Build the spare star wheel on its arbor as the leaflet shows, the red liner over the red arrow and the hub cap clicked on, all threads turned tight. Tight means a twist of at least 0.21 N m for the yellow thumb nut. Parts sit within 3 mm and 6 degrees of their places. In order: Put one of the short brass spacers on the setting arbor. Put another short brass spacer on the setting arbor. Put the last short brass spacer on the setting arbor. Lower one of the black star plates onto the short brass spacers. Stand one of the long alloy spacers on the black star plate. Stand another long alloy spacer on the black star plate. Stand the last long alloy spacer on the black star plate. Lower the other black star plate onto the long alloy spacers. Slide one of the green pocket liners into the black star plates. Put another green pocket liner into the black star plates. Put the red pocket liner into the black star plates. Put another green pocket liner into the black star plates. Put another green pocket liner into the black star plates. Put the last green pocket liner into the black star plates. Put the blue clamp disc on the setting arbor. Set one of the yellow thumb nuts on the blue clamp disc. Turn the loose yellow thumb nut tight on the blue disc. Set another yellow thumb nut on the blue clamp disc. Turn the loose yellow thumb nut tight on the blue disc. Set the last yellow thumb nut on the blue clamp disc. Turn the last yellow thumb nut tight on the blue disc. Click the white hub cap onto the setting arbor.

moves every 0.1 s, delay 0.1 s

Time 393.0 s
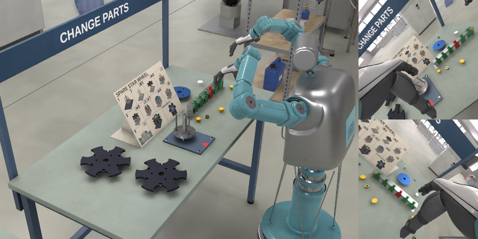C533 R587764817500600500414500552096t515488623i521606624m504606625e659741851 L562765734500600500586500448096t515512623i521394624m504394625e569744655

hold
R500498500 L500498500
R501492499e496501500 L501492500e496500504
R502485499e494499499 L502485499e495497506
R501479499e495494497 L501479499e496492506
R501474500e495490495 L501475499500500501500e497489507
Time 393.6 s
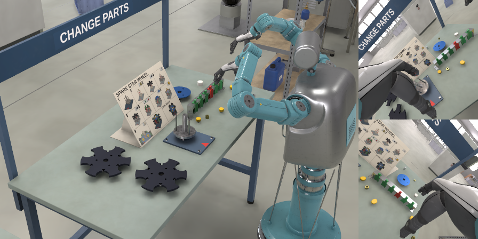C533 R587759817500600500414500552096t515488623i521606624m504606625e657741851 L562760734500600500586500448096t515512623i521394624m504394625e567743656

R500474500e496488495 L500475500e498486506
R500477500e498486495 L500477500e500484505
R500479500501500501500e500485496 L500478500e501484503
R500479500e500485496 L500479500e501484503
R500480500500500500500e500485495 L500480500e501484503
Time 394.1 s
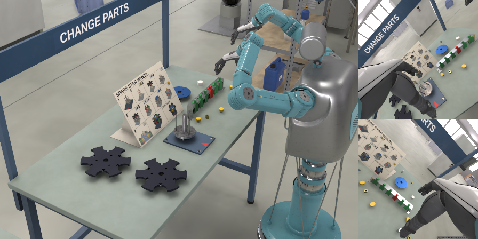C533 R587745817499600501414499552096t515488623i521606624m504606625e656732848 L562746734499600500586501448096t515512623i521394624m504394625e567734659

R499481500e500485496 L500481501e501485502
R499480500e500485495 L500480501e501484502
R500480500e499485495 L499480500e501485503
R500481500e499487495 L499481500e500486504
R499482501e499487496 L499481500e501485503
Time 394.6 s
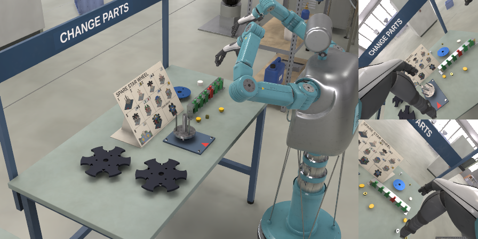C533 R587735817500600500414499552096t515488623i521606624m504606625e656726846 L562737734499600500586501448096t515512623i521394624m504394625e568727661

R499481501e498487495 L500481501e500486504
R499482500e497489495 L500482501500500499500e499487504
R499487500e497492496 L499487500e500490503
R499495501500500499500e496499497 L499494500e499497503
Re496504498 Le498503503
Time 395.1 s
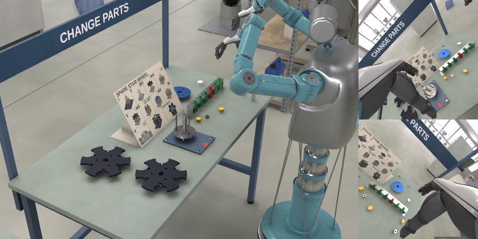C533 R587727817500600500414500552096t515488623i521606624m504606625e655719843 L562728734500600500586500448096t515512623i521394624m504394625e568720663

L499500501
hold
hold
R501500500 L500501500m500501500
R505506503e508500507 L499509504500501500500t500494501i500506501m500506500e501500498
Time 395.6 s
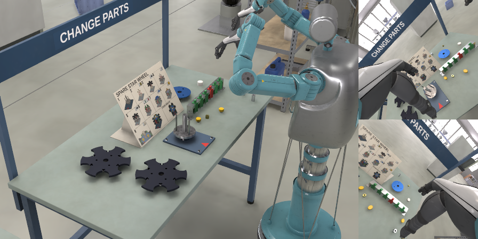C533 R587727817500600500414500552096t515488623i521606624m504606625e654721843 L562728734500600500586500448096t515512623i521394624m504394625e567721664

R511514507e519500514 L496519509500503500500t500489501i500511501m500512500e501503495
R520523513e531502522 L494530515500505500500t500489501i500512501m500512500e502503492
R526531517e540505526 L492540520500506500500t500487500i500512500m500512500e499511494
R530534519e542511526 L491545522500507500500t500488500i500511500m500512500e497519501
R532533520e541518522 L491547523500507500500t500488500i500511500m500512500e495524504
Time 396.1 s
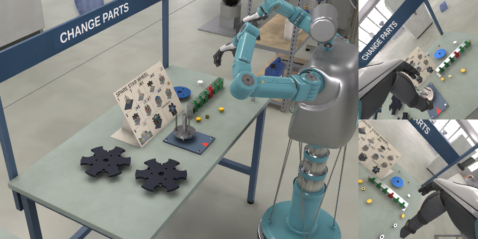C533 R596738823500600501414500552096t515488623i521606624m504606625e665722851 L559743741500600500581500442071t515496624i521411626m504410625e567723661

R535526521e544519519 L491547523501507500500t500488500i500511500m500512500e495527507
R539517521 L491547522501507500500t500489500i500511500m500512500
R543511522500500500500 L492546522500507501500t500490500i500511500m500511500
R544508522 L491546522500507501500t500492500i500506500m500505500
R544507522 L491546522501507500500t500497500i500504500m500503500
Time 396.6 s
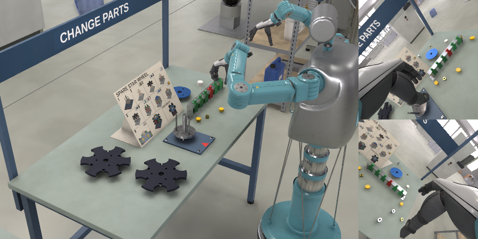C533 R616749834499600500414499551096t515488623i521606624m504606625e690730860 L554768753500600499573500432037t515480625i521428626m504428625e565737666

R542507521 L491546522501507500500t500501500
R534506517 L491546522500507500500t500497499i500504499m500503499
R523504512 L491546522500507501500t500498500i500501500m500501500
R511501506 L491547522500507501500t500496500i500502500m500501500e501519515
R503500502 L490547522501506500500t500499500i500499500m500499500e502518517
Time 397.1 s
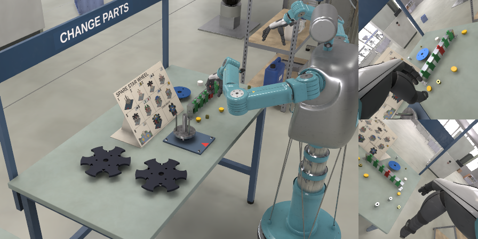C533 R634752843499600500414499551096t515488623i521606624m504606625e715733860 L549793765500600499564500423030t515476624i521432625m504431625e565749673

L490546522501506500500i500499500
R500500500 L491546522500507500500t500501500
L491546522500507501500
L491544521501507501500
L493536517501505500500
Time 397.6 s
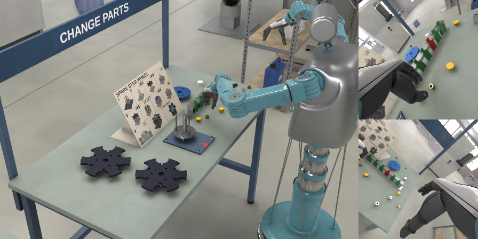C533 R634752843500600500414500551096t515488623i521606624m504606625e716733860 L545818777500600499553499415030t515475624i521431625m504430625e567760684

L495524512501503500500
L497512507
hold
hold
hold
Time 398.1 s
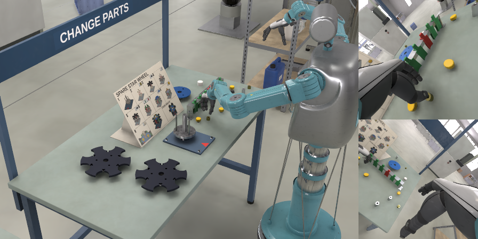C533 R634752843500600500414500551096t515488623i521606624m504606625e716733860 L543827782500600500550500413030t515475624i521431625m504430625e569765690

hold
L504499484500501500500
L507499471e496495470
L506499477e497495477
L502500492e499498493
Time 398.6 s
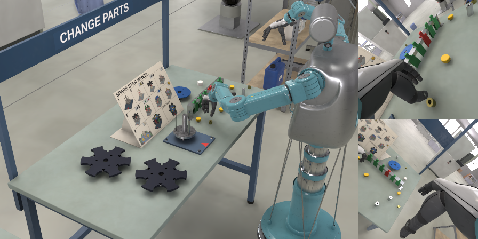C533 R634752843500600500414500551096t515488623i521606624m504606625e716733860 L545826774499600500549500413030t515475624i521431625m504430625e569764684

L501500500
hold
hold
hold
L499500500499500500500
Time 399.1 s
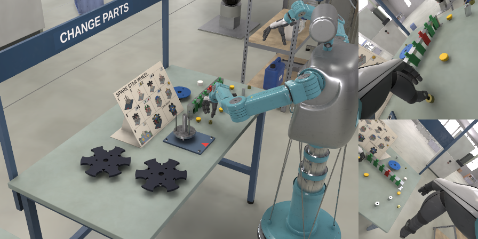C533 R634752843500600500414500551096t515488623i521606624m504606625e716733860 L545826773500600500549500413030t515475624i521431625m504430625e568764682

L501500495
L504500484
L504500481
L503500490500500499500
hold
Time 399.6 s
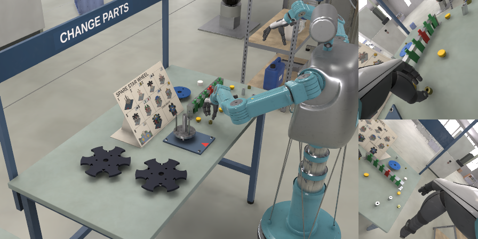C533 R634752843500600500414500551096t515488623i521606624m504606625e716733860 L546826768500600500549500413030t515475624i521431625m504430625e568763677

hold
hold
L499504499
L499509500
L500515501
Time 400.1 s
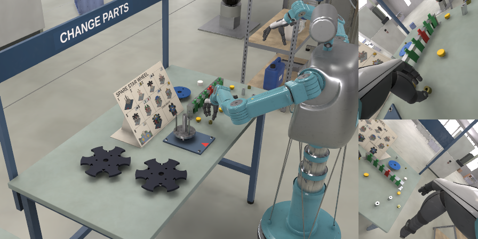C533 R634752843500600500414500552096t515488623i521606624m504606625e716733860 L546827768501600499549499413030t515475624i521431625m504430625e568764676

L500519501
L500517500
L500512500501500501500
hold
L500502500
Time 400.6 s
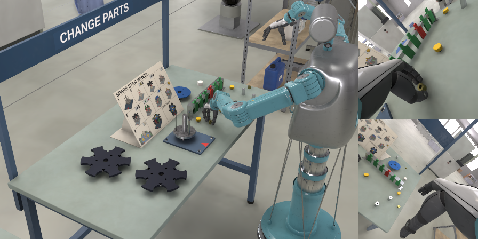C533 R634752843500600500414500551096t515488623i521606624m504606625e716733860 L546835768500600500549500413030t515475624i521431625m504430625e570767678

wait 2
Lt500498500i500503500m500502500
Lt500495500i500505500m500504500
Li500505500m500504500
Lt500496500i500506500m500504500
Lt500496500i500506500m500504500
Lt500496500i500506500m500504500
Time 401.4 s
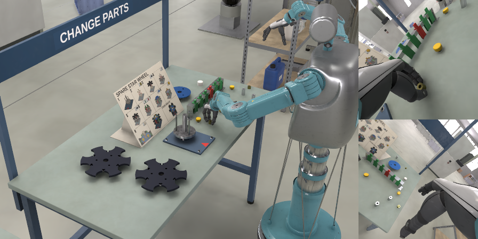C533 R634752843500600500414500551096t515488623i521606624m504606625e716733860 L546835768500600500549500413021t516471624i521437626m504435625e570768678

Lt500496500i500506500m500504500
Lt500501500i500501499m500504500
Li500500499m500504500
Lm500504500
Lt500498500i500501500m500499500
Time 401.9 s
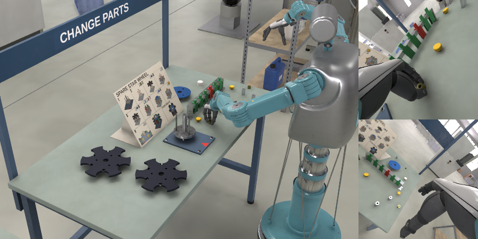C533 R634752843500600500414500551096t515488623i521606624m504606625e716733860 L546835768500600500549500413015t515470625i521440625m504441625e570768678

Lt500493498i500504499m500500499
Lt500489497i500507498m500502499
Lt501487496i499508497m500504498
Lt501492498i499505498m500503499
hold
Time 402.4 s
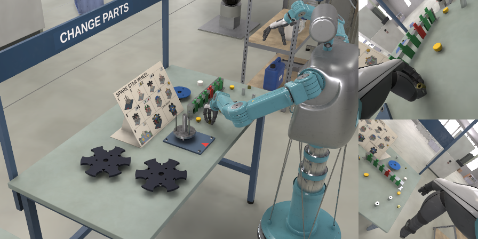C533 R634752843500600500414500552096t515488623i521606624m504606625e716733860 L546835768500600500549500413012t515468624i521441625m504441625e570768678

hold
hold
hold
hold
L500498500
L500487500
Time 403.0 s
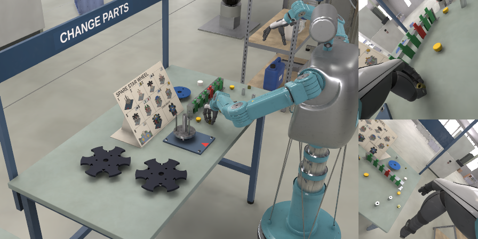C533 R634752843500600500414500551096t515488623i521606624m504606625e716733860 L546835768500600500549500413012t515468624i521441625m504441625e570768678

L498473499
L491461495500498500500
L483455489500496500500
L477455483500493500500e493474486
L473457480499489500500
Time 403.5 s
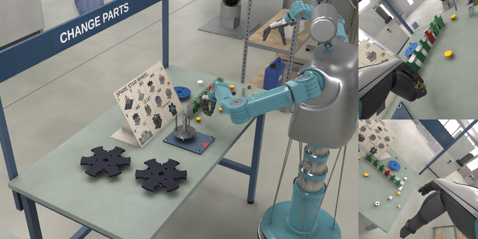C533 R634752843500600500414500551096t515488623i521606624m504606625e716733860 L541818765499600500553501415012t515468624i521441625m504441625e568761674

L470461476499483499500
L468463473500478499500
L468465471500475500500
L468469469500475500500
L470481468500483500500
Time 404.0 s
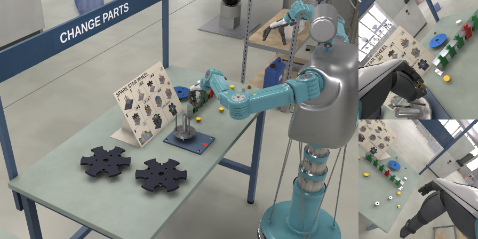C533 R634752843500600500414500551096t515488623i521606624m504606625e716733860 L525798751500600500579500439012t515468624i521441625m504441625e566751667

L474493468500491500500
L484506479
L494512492
L499509500
hold
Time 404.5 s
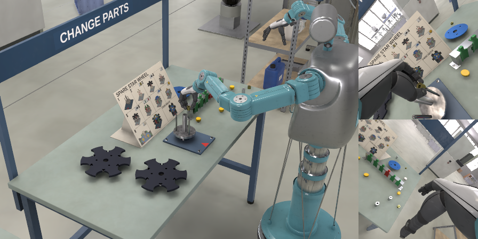C533 R634752843500600500414500552096t515488623i521606624m504606625e716733860 L516797741501600500586500449012t515468624i521441625m504441625e567749662

R500500500
hold
L501500500
L503501501
L504502501
L503503500
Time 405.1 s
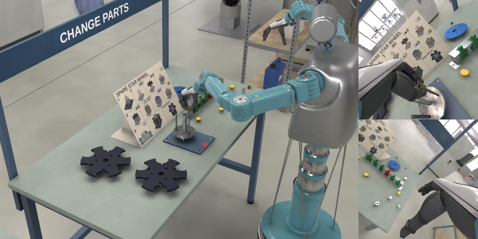C533 R634752843500600500414500551096t515488623i521606624m504606625e716733860 L516798741500600500586500449012t515468624i521441625m504441625e567750662

L501503500
L500504500
L500505500e499498501
L500504500
L500504500
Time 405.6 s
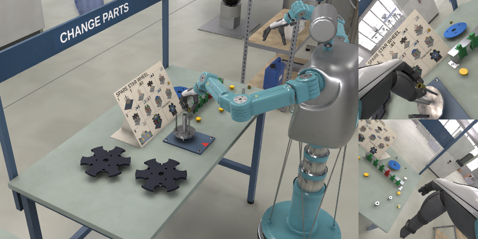C533 R634752843500600500414500552096t515488623i521606624m504606625e716733860 L517800741500600500586500449012t515468624i521441625m504441625e567750661

hold
hold
Lt500493499
hold
hold
